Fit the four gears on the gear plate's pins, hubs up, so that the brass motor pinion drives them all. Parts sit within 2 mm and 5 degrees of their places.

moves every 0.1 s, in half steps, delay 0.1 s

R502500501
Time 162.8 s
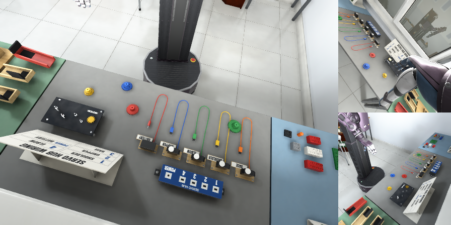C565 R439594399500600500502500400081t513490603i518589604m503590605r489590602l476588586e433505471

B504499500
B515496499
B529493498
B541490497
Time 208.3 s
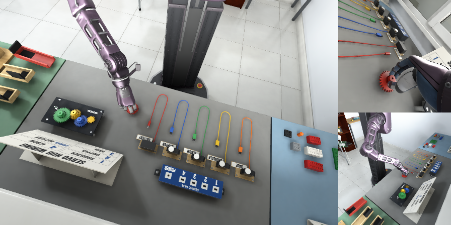C565 R472666332500600500535500406012t513527604i520552605m506552605r492533552l482533547e431585399

hold
R502494501
hold
hold
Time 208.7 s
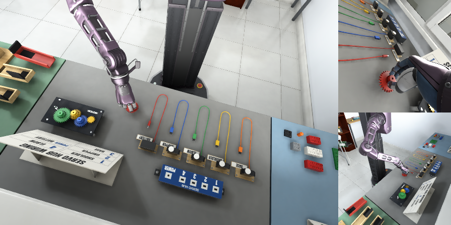C565 R472663332500600500535500406012t513527604i520552605m506552605r492534551l482533546e430583400

R500480500500508500500
R494456500500516500500
R475436498500522500500
R455428494500526500500
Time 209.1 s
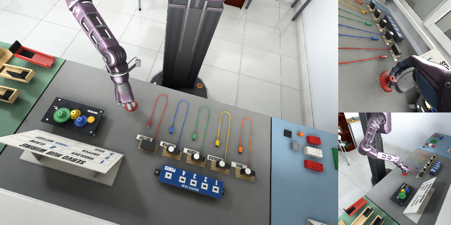C565 R471658332500600500530500404012t513527604i520552605m506552605r492534551l482533546e429581401

R432434491500528500500
R415450491500528500500
R403466488500530500500
R397480487500532500500
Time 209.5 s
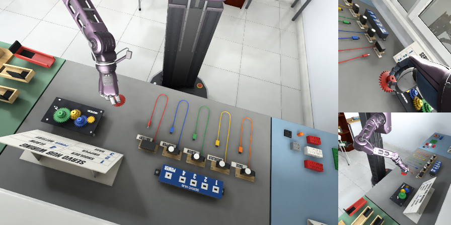C565 R458646331501600500511500401012t513527604i520552605m506552605r492534551l482533546e425570405

R397490487502532501500
R396496489502532501500
R397498487499532502500
R396500489499530502500
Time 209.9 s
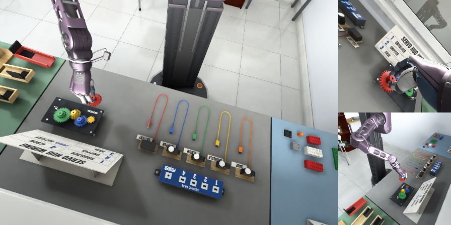C565 R436643328501600501488501401012t513527604i520552605m506552605r492534551l482533546e424565407

R396502489499530502500
R399504488499528502500
R405510488499526502500
R414516488500522500500
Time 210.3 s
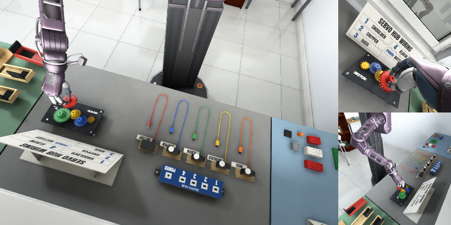C565 R415644326501600500467500405012t513527604i520552605m506552605r492534551l482533546e424566406

R442524493500518500500
R471526497501512503500
R492518499
hold
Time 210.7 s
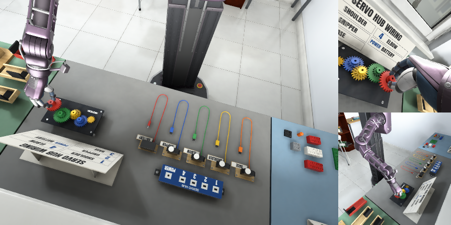C565 R401648324501600500455501411012t513527604i520552605m506552605r492534551l482533546e426572402

R502500501
hold
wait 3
R502502501
R502504501
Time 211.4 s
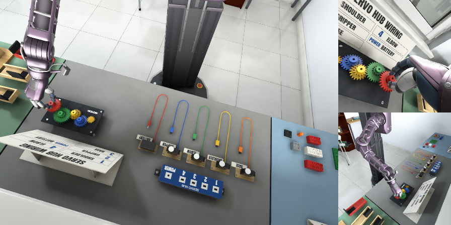C565 R401649324500600500455500411012t513527604i520552605m506552605r492534551l482533546e426573402

R502506501t501503500m499497499
R504508502
R504510502
R504510502
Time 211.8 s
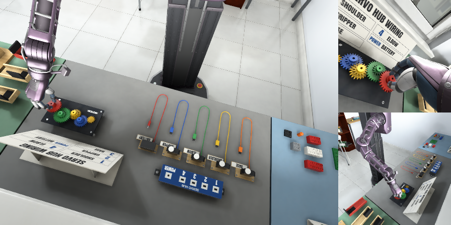C565 R401651324500600500455500411012t513527604i520552605m505552605r492534551l482533546e426574401

R502508501500502500500
R502508501
R502508501
R504506502t500504499i499498500
